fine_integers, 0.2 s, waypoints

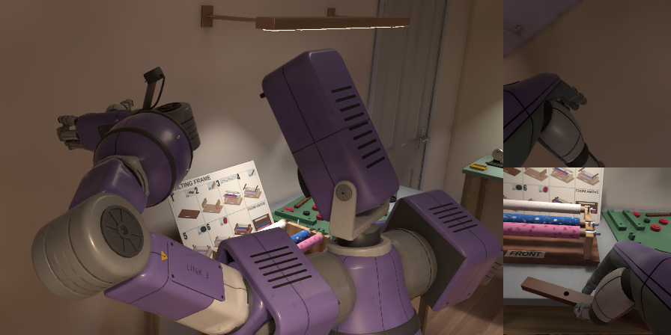R 460 -515 92, 1 47 -89, 100 -2 -1, 4, tips 16 34 124, 16 61 125, 6 44 66, -10 42 58. L 407 301 589, 96 -27 0, -26 -93 28, 96, tips 15 12 123, 21 -106 124, 4 -106 125, -13 -107 122. Base. Camera -537 607 805, 79 -54 -30, -55 -83 4
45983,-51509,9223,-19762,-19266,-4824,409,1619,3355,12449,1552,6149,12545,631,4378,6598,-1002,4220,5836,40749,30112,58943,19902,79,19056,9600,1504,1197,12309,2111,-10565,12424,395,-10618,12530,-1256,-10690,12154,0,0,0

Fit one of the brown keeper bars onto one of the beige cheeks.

47206,-48709,11123,-21025,-18130,-5139,0,1649,4062,12251,1688,5349,12308,622,4374,6625,-1001,4229,5838,40723,30113,58968,19901,78,19057,9600,1502,1196,12309,2112,-10563,12425,394,-10616,12531,-1257,-10692,12154,4,-1,0
